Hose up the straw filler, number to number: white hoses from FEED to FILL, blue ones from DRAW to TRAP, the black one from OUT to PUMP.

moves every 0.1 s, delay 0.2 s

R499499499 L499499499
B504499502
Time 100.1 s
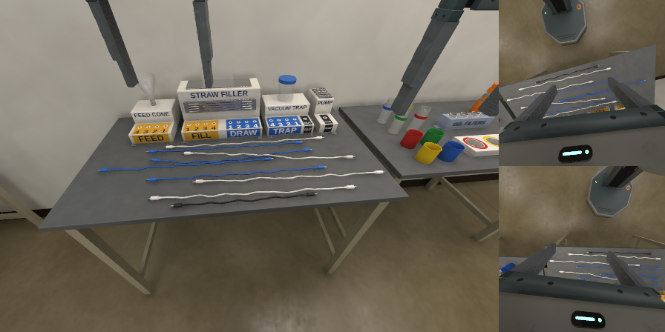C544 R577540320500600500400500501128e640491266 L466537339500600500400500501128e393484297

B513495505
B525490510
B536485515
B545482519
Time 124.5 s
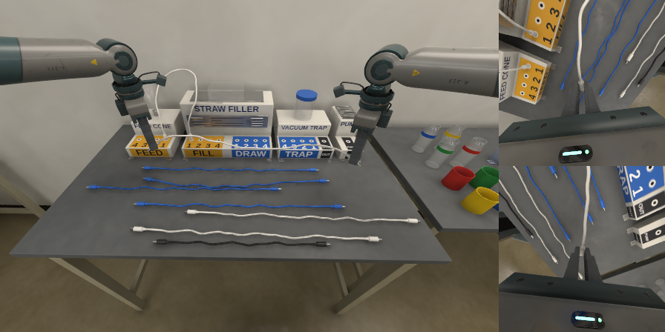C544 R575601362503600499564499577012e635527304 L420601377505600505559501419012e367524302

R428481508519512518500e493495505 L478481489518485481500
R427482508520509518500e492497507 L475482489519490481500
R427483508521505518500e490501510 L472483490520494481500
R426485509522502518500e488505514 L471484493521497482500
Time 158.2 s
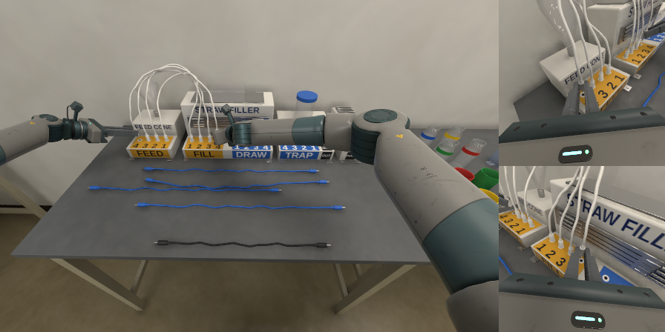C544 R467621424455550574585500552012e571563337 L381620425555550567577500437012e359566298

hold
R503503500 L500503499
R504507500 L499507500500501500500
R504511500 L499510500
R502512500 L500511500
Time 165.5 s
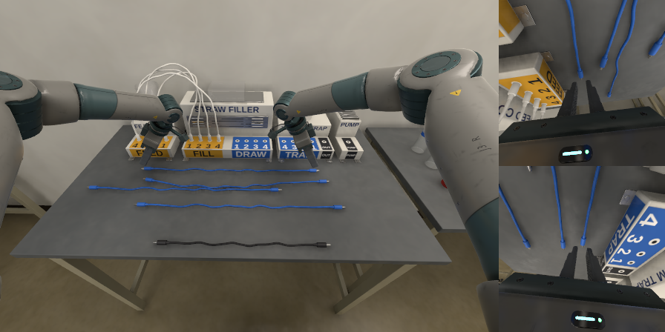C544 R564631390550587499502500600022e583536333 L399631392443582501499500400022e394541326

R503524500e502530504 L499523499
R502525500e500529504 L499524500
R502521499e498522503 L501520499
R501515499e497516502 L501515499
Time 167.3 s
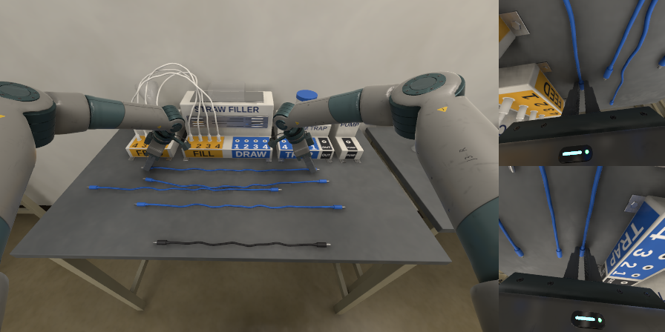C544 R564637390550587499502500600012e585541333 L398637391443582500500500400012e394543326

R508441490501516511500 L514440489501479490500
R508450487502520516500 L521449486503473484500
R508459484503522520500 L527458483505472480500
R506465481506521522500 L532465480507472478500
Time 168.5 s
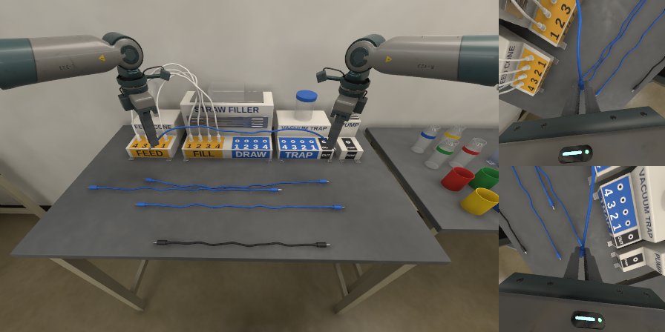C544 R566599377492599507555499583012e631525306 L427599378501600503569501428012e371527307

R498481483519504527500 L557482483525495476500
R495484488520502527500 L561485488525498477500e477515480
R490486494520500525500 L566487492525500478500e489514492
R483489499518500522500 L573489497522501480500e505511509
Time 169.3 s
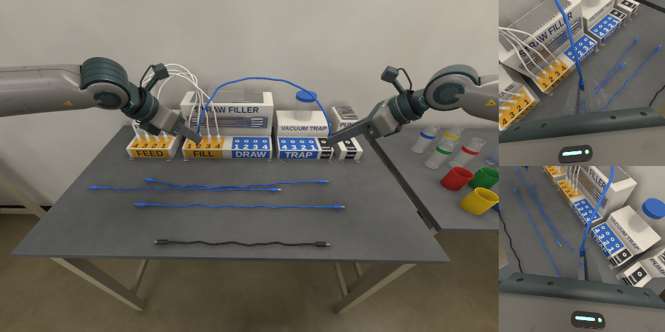C544 R560589372445571544563500578012e656542281 L468589373541575551578501437012e365534304

R473502540502500502500e476497539 L574502538e566501551
R470507546502500502500e470499545 L570507544503500498500e568507547
R468514550503500502500 L565513548503500498500e567514542
R467522555504500503500 L558521553505500497500e559524535
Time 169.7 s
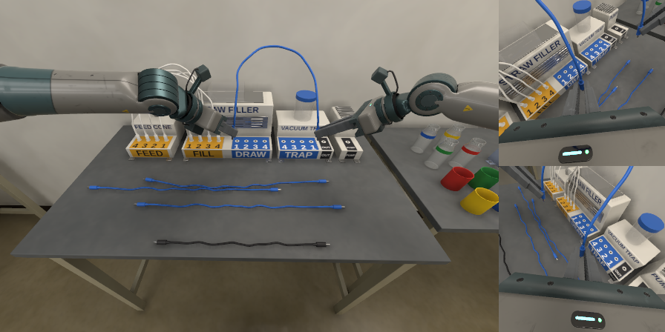C544 R552590382441566547562500578012e649541291 L494590383546570555577500437012e385534321

R469530558505500505500 L549528557506500495500e552534529
R474538562506501506500 L536537562507500494500e544542523
R481543563506501507500 L523542564508500494500
R489547559507501507500 L511545560509500494500
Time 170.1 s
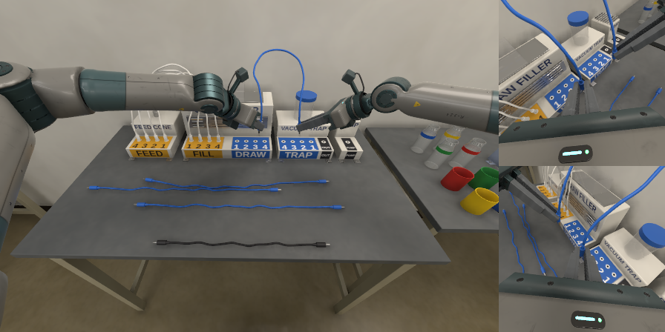C544 R541597401438562548562500579012e637548306 L513597401548566558577499436012e404543331

R495547550507501507500 L503545551509499494500
R499543535506501506500 L499540536507499495500
R500535521 L497533522505499497500e510536501
R501522509 L497521511e508520501
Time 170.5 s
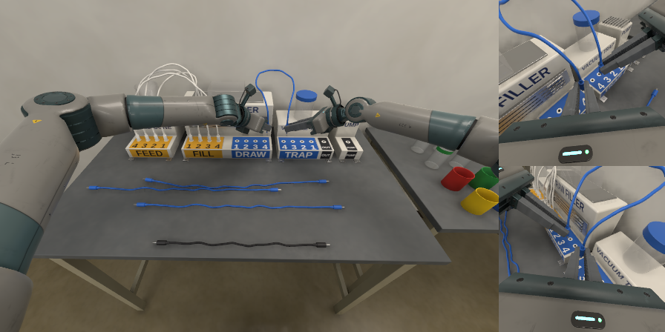C544 R537613419433553552562500579012e628566313 L519612419553557563577499436012e411559334

hold
L498503500501500500500
R499499499
L498500499
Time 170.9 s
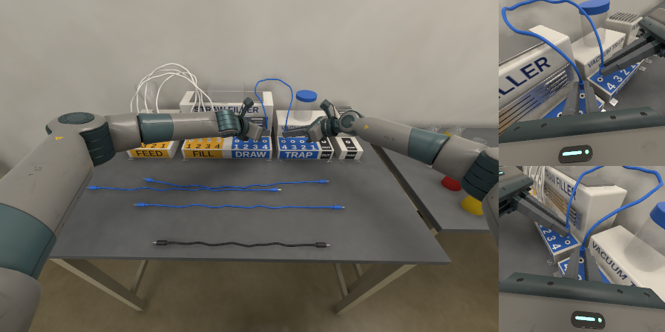C544 R537620423432550554562500578012e626572314 L518619424553554565577500437012e412564334

hold
hold
hold
R498498499 L498499499
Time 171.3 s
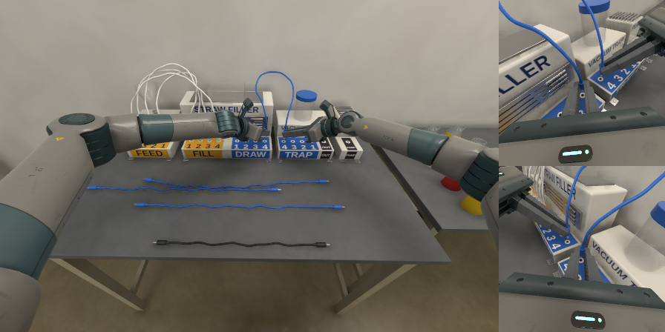C544 R537620424433550554562500578012e626572314 L518619424554554565577500436012e412565334

hold
R498498499 L498499499
hold
hold
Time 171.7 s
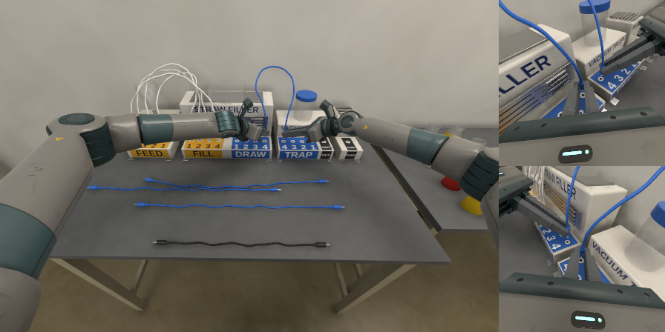C544 R537620424432550554562500578012e625572314 L518619424553554565577500436012e412565334

R499498498
hold
hold
hold
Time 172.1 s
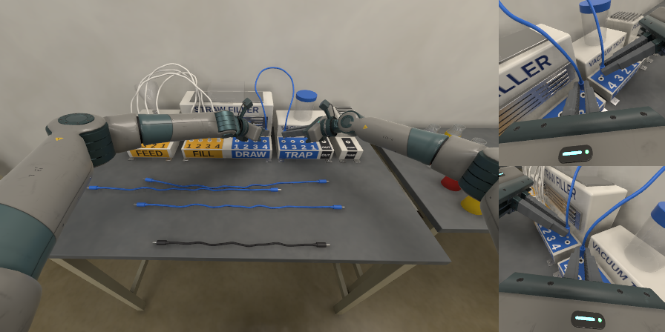C544 R537620424433550554562500578012e625572314 L518619424553554565577500436012e412565334

hold
hold
hold
R500502500 L498505499
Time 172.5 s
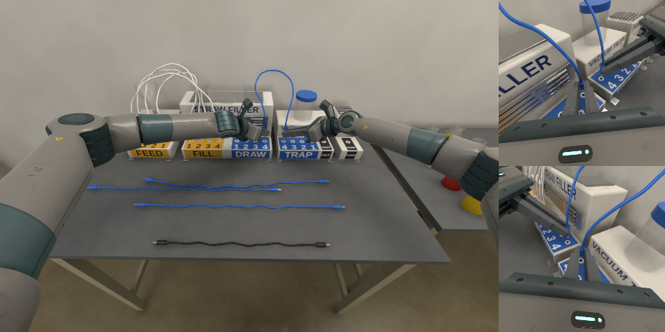C544 R537620424433550554562500578012e626572314 L518619424553554565577500436012e412565334

R501505501501500500500 L497511499
R501509501 L498515499
R500511500 L498514500
R499513499500500500500 L499512499
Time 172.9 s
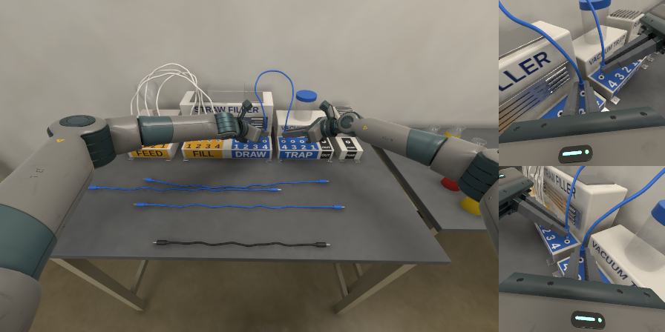C544 R538622424432550554562500578012e625573314 L517622424553554565577500436012e412567334

R499512498 L499512499499500501500
R499512498499500499500 L500513498
R500513499499500498500 L499513499
R500514499 L499513499498500501500
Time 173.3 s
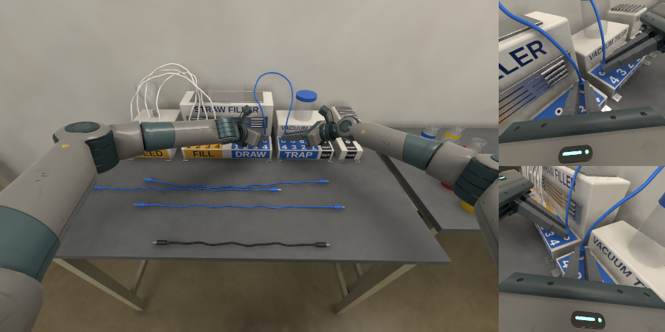C544 R538625425432550554562500578012e625576315 L517626425553554565577500436012e412570334

hold
hold
hold
hold
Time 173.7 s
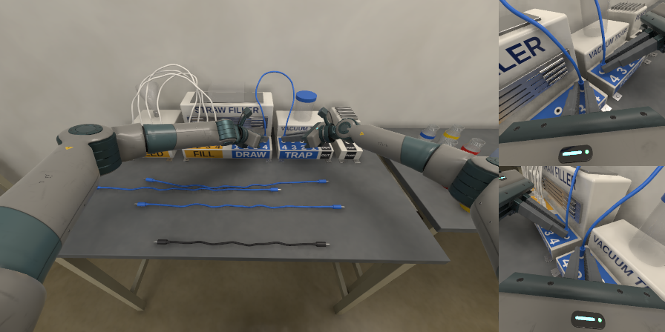C544 R538626426432550554562499578012e624578316 L517627426554554565577500436012e413571335

hold
hold
hold
hold
R500516499497500497500 L499516499497500502500e507498502
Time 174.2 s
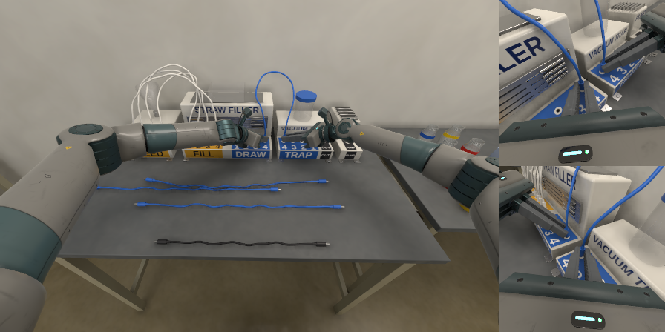C544 R538626426432550554562499578012e624578316 L517627426554554565577500436012e413571335

R500523499496500496500 L499522499496500503500e510498503
R500530499496500495500 L499529499495500504500e512498503
R500536499495500494500 L499532499495500505500
R500537499 L499533499
R500535499 L499531499
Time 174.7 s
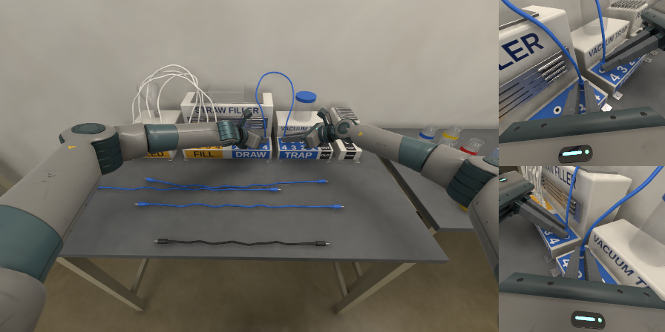C543 R538627427433550555563498578012e623579318 L518628427554554565577500436012e415571337

R500522499495499497500 L498523499495500504500
R500512499497499498500 L499513499497499502500
R500504499498499500500 L499505499498499501500
R500497499499499501500 L499498499500500500500
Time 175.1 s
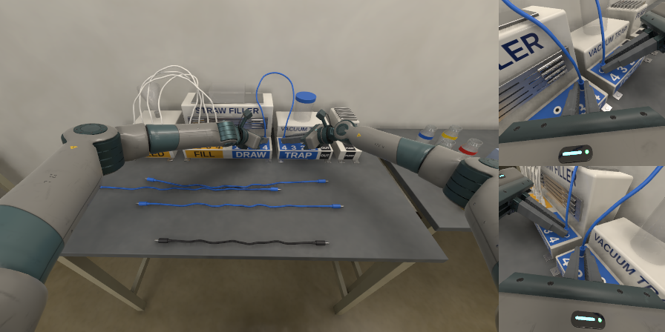C543 R538628427433550555563499578012e623579318 L517628427554554565577500436012e414571337

R500495499 L499496499500500500500
hold
hold
hold
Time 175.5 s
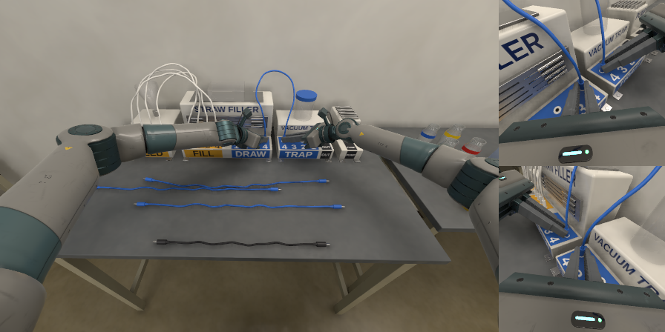C544 R537627424432550553562501579012e624578314 L517628424554554565577500436012e412571333

R500495499501501500510 L499496499501500500510
hold
R499496498
hold
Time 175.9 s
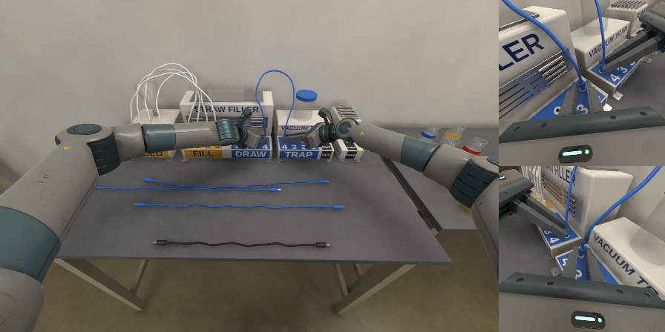C544 R538626424432550554562500578022e624577314 L517627424554554565577500436022e412571333

R500500498 L498500498
R505496494 L492494491e493495499
R512490488 L484487482e480491495
R521483479500499497500 L471479471499501502500
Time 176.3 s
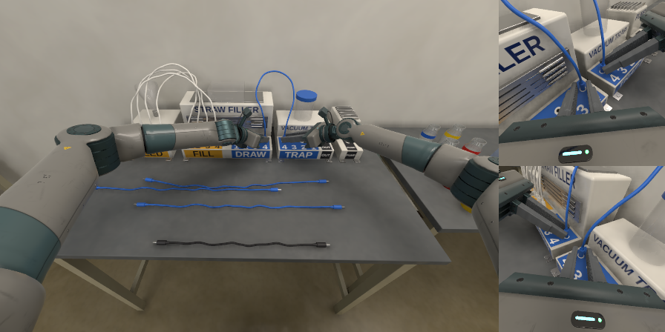C544 R538627424432550554563500578022e625577314 L516627424554554565577501436022e411571333

R527479473498497494500 L460476464498503505500
R527480470496495488500 L448478462496506511500
R525484471494492482500e511478495 L440484463493509518500e464432486
R521488473492491478500e503457503 L437490467491512524500e476422487
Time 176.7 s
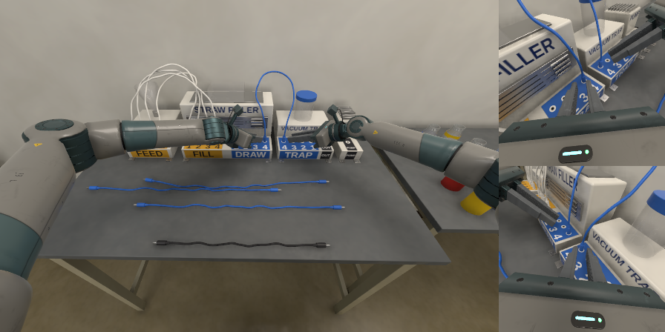C544 R546621417434555552561498579022e633570309 L505620414553557563575503434022e398563329

R519492474491491476500 L437493471489514527500e488424488
R518493475491491475500 L439495474489515529500
R517495474491491475500 L440496475489515529500
R516496473491490475500 L441497475489515529500
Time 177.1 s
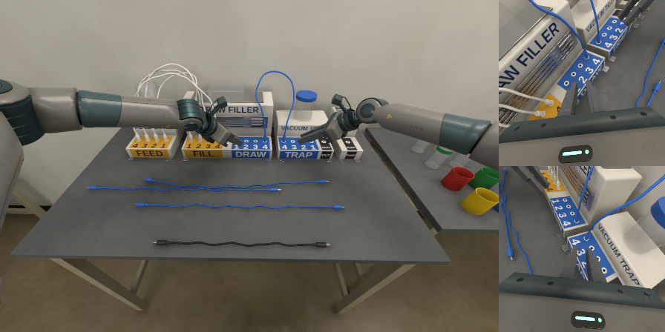C544 R553618409446574540551491586022e634556309 L485617405541576550562516423022e391539324

R515497473491490475500 L440498476488515530500
R513498473491490475500 L440499476488515530500e506476497
R513499472491491475500 L440500477489515530500e509478499
R513500472492491475500 L441501478489516529500e510481500
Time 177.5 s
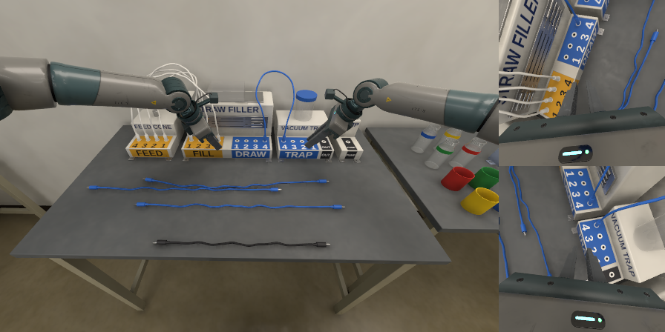C544 R558617400466590527537487592022e630545312 L466617397521592534542523412022e389528321

R512501472492490475500 L440501479489515530500
R512502473491490475500 L440502479489515530500
R512504473491491475500 L441502479489515530500e511495504
R511506473491491475500 L441504480489515530500e508503505
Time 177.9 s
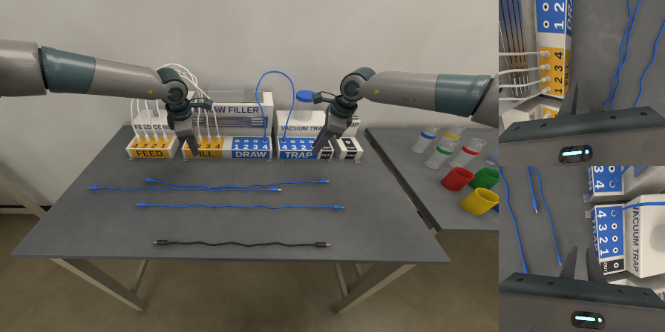C544 R562618391490598516523487596022e624538316 L446618390494598521518522404022e392522321

R511507474492491475500 L441505480489515530500e503513506
R510510475492491476500 L440508480490515529500e499519506
R510513476491491476500 L439511480490514528500e493525504
R508518477492491478500 L441517480492512524500e488526501
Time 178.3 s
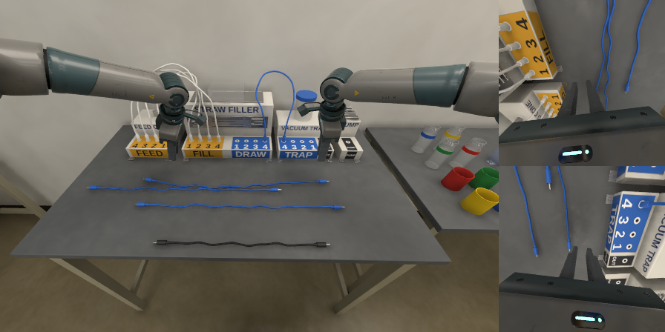C544 R566620383517598507509491599022e615533321 L427619383465593513495512401022e392524321

R507522480493492480500 L446522482494509519500e482532498
R505524485495494486500 L458526486496505512500e484530498
R503523490497497491500 L473526490498503507500e490526500
R503516494 L486518494e496516501
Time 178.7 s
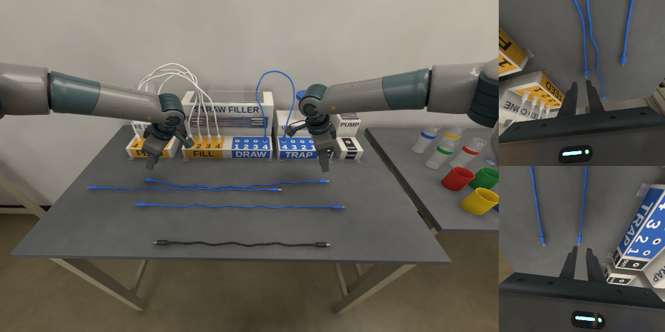C544 R569627376539592502499498600022e606533326 L409626378446583511482501402022e386533320

R502509497
hold
hold
hold
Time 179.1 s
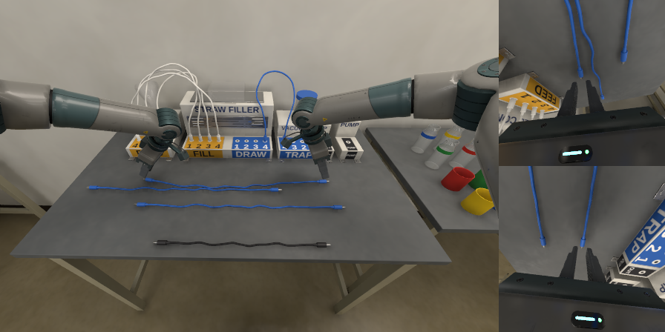C544 R569631375542591501498500600022e603536327 L405631376444582511481500402022e384537320

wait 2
L501499499
R501500499 L502499499
hold
L502499499
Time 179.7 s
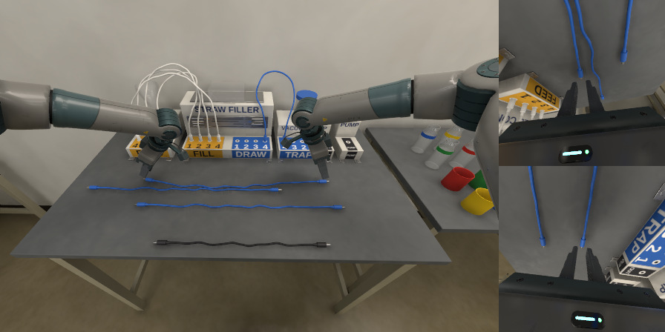C544 R569631375542591501498500600022e604536327 L406631376444582511481500402022e385537320

hold
R501499499
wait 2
R502508499 L499508499
R503517500 L498517499
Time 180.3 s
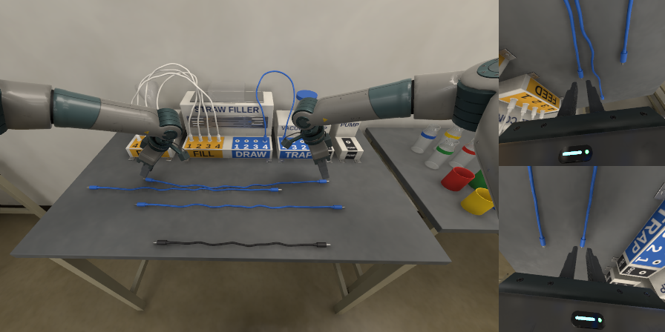C544 R570632375542591501498500600022e604536327 L406631376444582511481500402022e385537320

R503524499 L498524499
R502525500 L499524500
R500520499 L500521499
R500515499e492509505 L500515499
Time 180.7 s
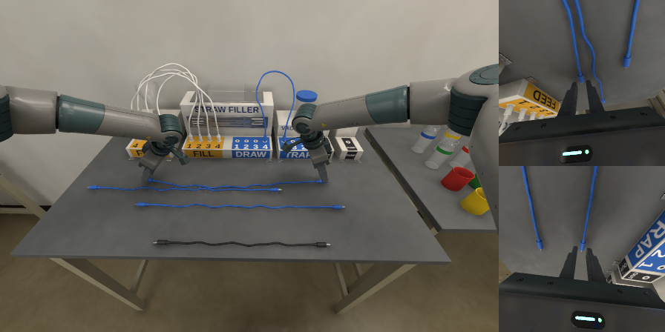C544 R570638375542591501498500600022e603540328 L405638376444582511481500402022e385541321

R500508499e495506503 L501509498500500500500
Re496502502
R500501499
R500501499500500500478 L500501499500500500478
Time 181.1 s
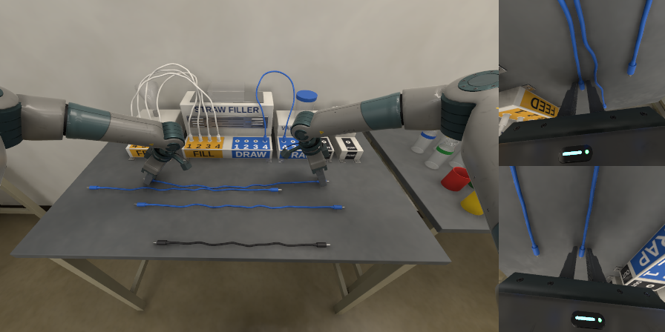C544 R570642376542591501498500600022e602542329 L405642377444582511481500402022e386543323

hold
hold
hold
hold
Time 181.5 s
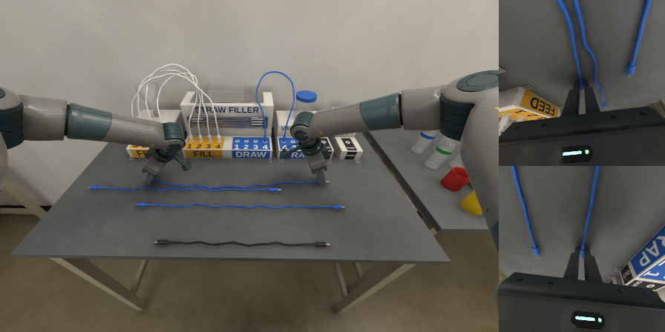C544 R570642376542591501498500600012e602542329 L405642377443582511481500402012e386544323

hold
R500488500 L500488500
R501474500 L500474500500499499500
R501453499500501500500 L501453499500497499500
R502440497500504501500 L503440497500492499500
R504438496500510505500 L507438496500484496500
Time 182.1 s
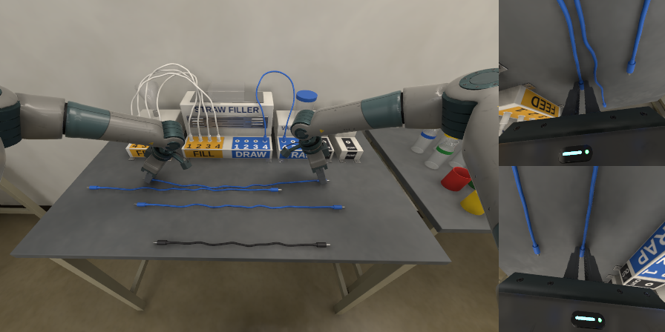C544 R570638375542591501498500600012e603538327 L405638376444582511481500402012e385540321

R506444496500515509500 L510444495499475492500
R507455496501518513500 L515454495500469487500e506484500
R505464496502519516500 L519462495501467484500e502488498
R503469495504519518500 L523469494503468482500e496492495
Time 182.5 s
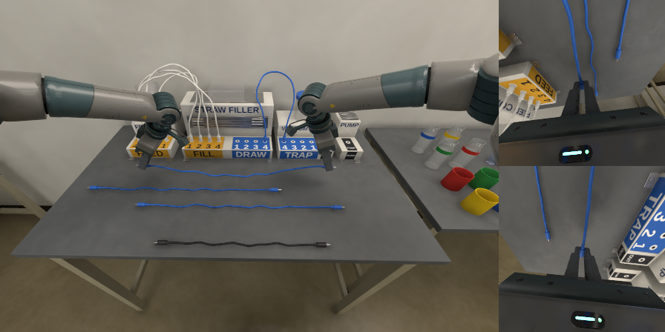C544 R571619375536593497509500600012e610529323 L408618376448585500501501400012e385532320

R502472494505518519500 L526472493505469481500e491494492
R500474494506517520500 L528475493508470480500
R498476494507517520500e537499472 L531476494509470480500
R496478494509517520500 L534478494511470481500
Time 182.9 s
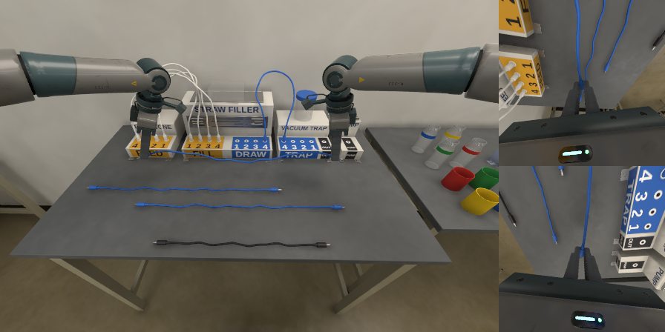C544 R572608374516599495530499595012e622527314 L415608374469594488537500407012e382528316

R495479494510517520500 L538480494513471482500
R494479494511517521500 L540480493515472482500
R494479494513516522500 L543479494518474482500
R494479494516513524500 L546479494521478481500
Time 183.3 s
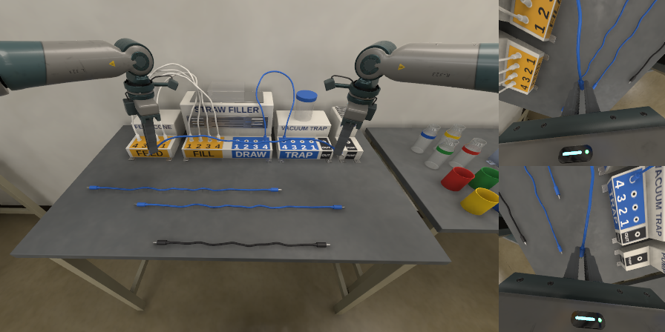C544 R571601372493600505549499587012e635527304 L426601373493600495566501425012e375527310

R494479494518510525500 L549480494524483480500e476500477
R495480495520506527500 L551481495526489479500e477503478
R496481496521502528500 L553482496528495479500
R493484498521500527500 L558485497528498480500
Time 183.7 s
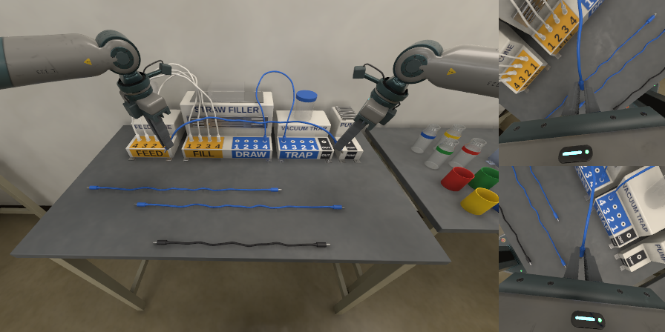C544 R569595371469592525561499579012e649534289 L442595372512597520583502444012e367526303

R488486501520500525500 L564487499527500481500
R483490508517500521500 L572490506522501484500e517510521
R480492517513500517500 L577493515517501488500
R478496529508500511500e492507518 L578496528511501492500
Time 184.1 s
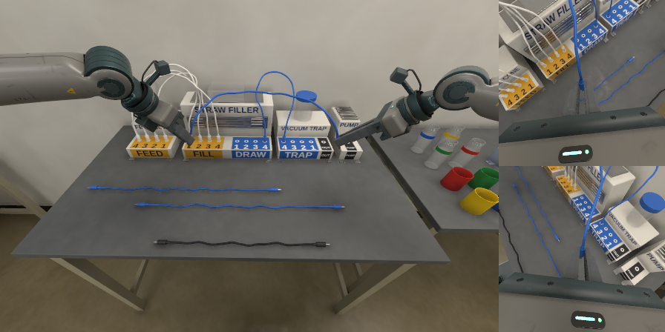C544 R566590371445571544562500578012e659544275 L461590372530582549585501447012e365530303

R478500540e483500534 L574500538
R475506549503500502500e475499546 L568506547503500497500
R473513554503500502500e470505551 L561512553503500498500
R471523559504500503500 L553522558505500497500
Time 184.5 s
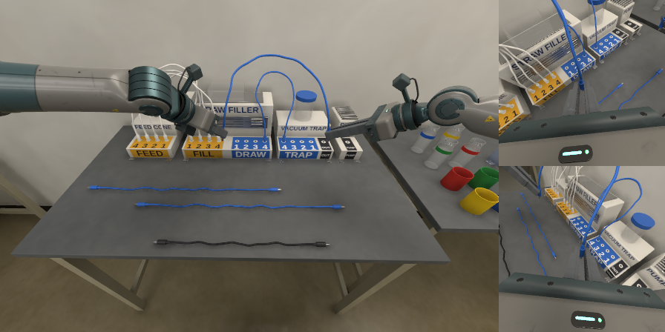C544 R559589381436559550562501578012e655546283 L486589381537573558584500446012e383531318

R472531562505501505500 L545529562507500496500
R477539565506501506500 L532538565508500495500e541541525
R483545565506501507500 L520543565509500495500
R491548560507501507500 L509545560509500495500
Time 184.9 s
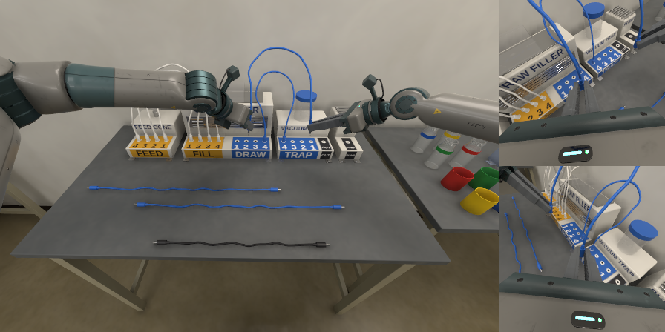C544 R550597401434554551562500579012e644553299 L504597401540569561584499446012e400540330

R496548550506501507500 L502545551509500495500
R499543535505501506500 L498540536507499496500
R500535520504501504500 L496533522e508535502
R500522509 L496521511503499499500e506522501
